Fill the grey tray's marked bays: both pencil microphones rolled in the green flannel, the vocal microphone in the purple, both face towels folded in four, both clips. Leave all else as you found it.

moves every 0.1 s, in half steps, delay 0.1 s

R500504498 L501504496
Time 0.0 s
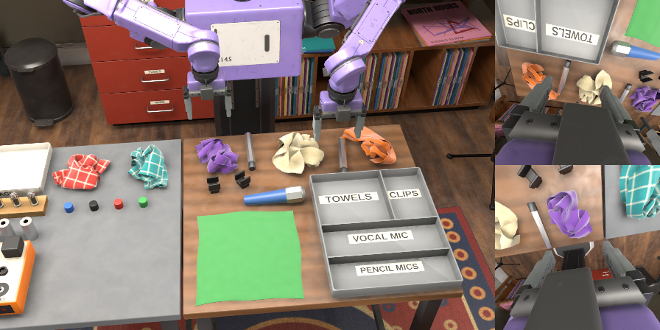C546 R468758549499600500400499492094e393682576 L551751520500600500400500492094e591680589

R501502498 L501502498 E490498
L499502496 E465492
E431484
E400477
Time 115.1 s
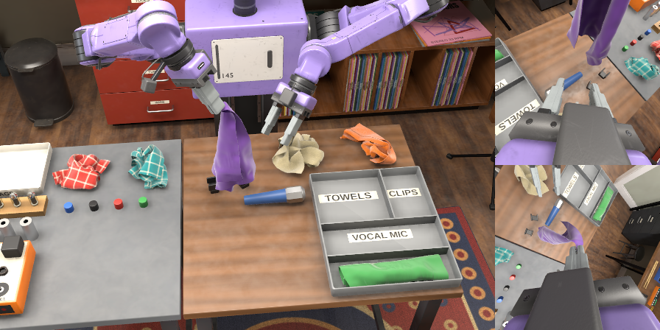C546 R481696482548587488566455439002e406695536 L511745511454570446424500565050e609690578

R494502499500464500500 L508500503
R496504499500466500500 L506500503500504500500
R496502499500466500500 L505500505
R496502499500468500500 L505500505500502500500
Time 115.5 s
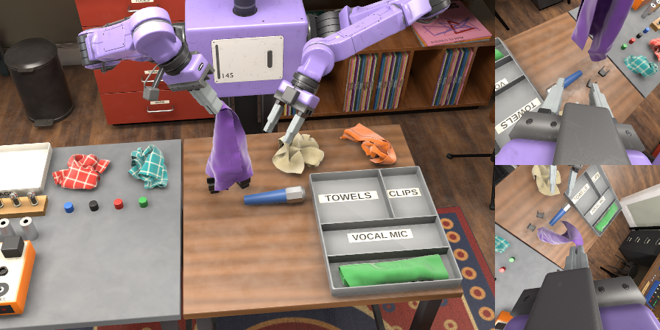C546 R480696483550587500578455457002e408696534 L513744512453571447425500567050e611691579

R496502499500470500500 L506500503500502500500
R496502497500472500500 L506500501
R496502497500474500500 L506500501500502500500
R496502497500478500500
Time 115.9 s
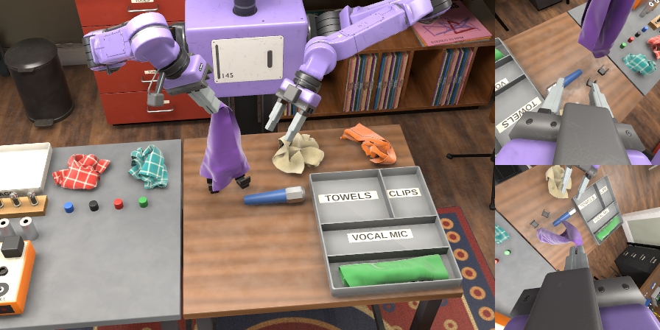C546 R479696483550587508584455470002e412696533 L514744513452570447426500567050e612693580

R496502497500480500500 L504502501
R496502497500484502500 L502502500500502500500
R497502495500486502500 L502502500
hold
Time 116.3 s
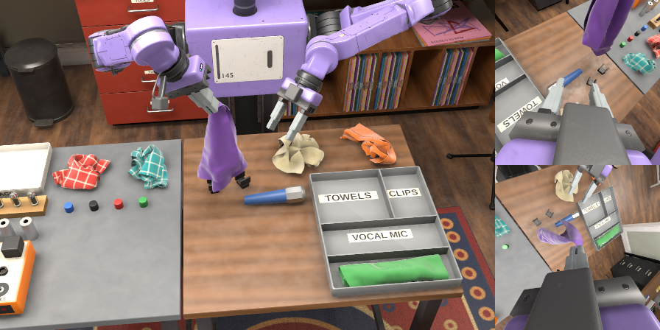C546 R479696484548587515587454483002e415696532 L514744514452570448427500568050e613693581

R501500496500494500500
L500502498
hold
hold
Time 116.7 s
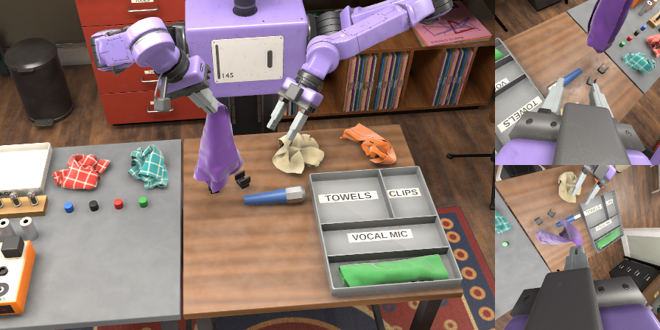C546 R478696484547587516588455486002e416695532 L515744514452570448427500568050e613694581

hold
hold
R501500494
hold
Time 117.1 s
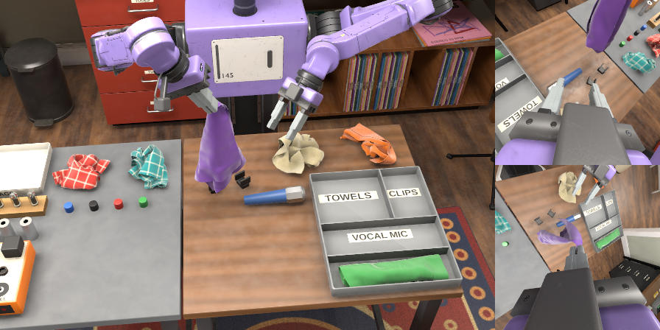C546 R478696484547587516588455487002e416695532 L515743514452570448427500568050e613694581

hold
hold
hold
hold
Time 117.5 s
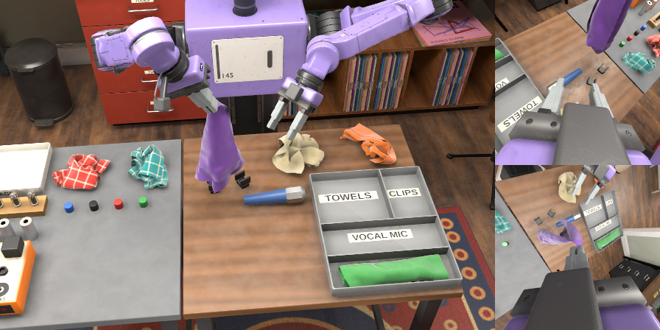C546 R478696484547587516588455487002e416695532 L515743514452570448427500568050e613694581

hold
hold
hold
hold
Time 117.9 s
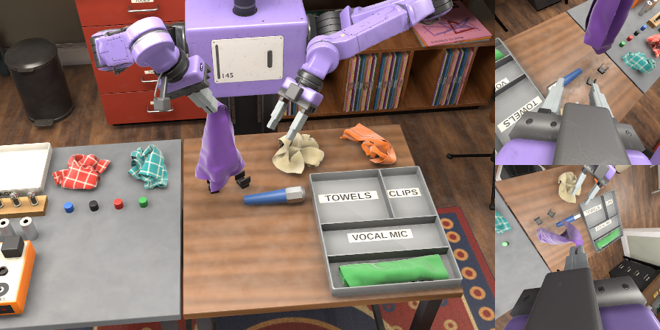C546 R478696484547587516588455487002e416695532 L515743514452570448427500568050e613694581

hold
hold
L496502497502496500500
L493504495502492500497
